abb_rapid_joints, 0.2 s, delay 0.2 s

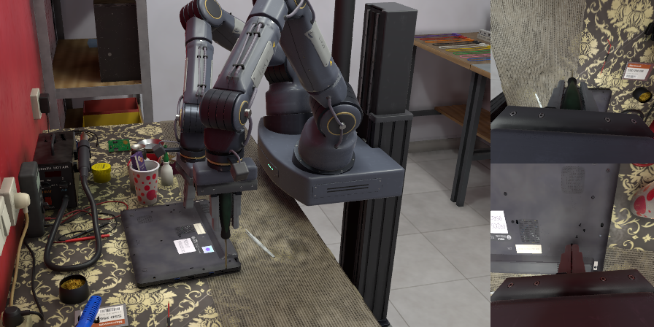R joints -30 68 19 88 -53 47 71, 417 140 49, 12 2 -99, 18 -98 0, 0. L joints -5 31 -60 88 15 60 37, 396 507 195, 0 0 -100, 100 0 0, 26. Torso joints 498. Base. Camera 588 1452 747, -22 -89 -41, -97 23 1
T_ROB_R: MoveAbsJ [-30.1,67.6,18.7,87.5,-53.3,47.4,71.1], vmax, fine, tool0;
T_ROB_R: g_MoveTo 0.3;
T_ROB_L: MoveAbsJ [-4.9,31.1,-60.3,88.0,15.3,60.2,36.6], vmax, fine, tool0;
T_ROB_L: g_MoveTo 26.2;
Set_torso [497.6];
Set_base [0.0,0.0,0.0];

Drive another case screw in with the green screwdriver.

T_ROB_R: MoveAbsJ [-27.2,69.0,24.9,81.4,-53.2,56.0,52.2], vmax, fine, tool0;
T_ROB_L: MoveAbsJ [-4.8,31.2,-60.2,88.1,15.4,60.0,36.6], vmax, fine, tool0;
T_ROB_L: g_MoveTo 0.0;
Set_torso [499.0];
Set_base [-0.1,0.0,0.0];
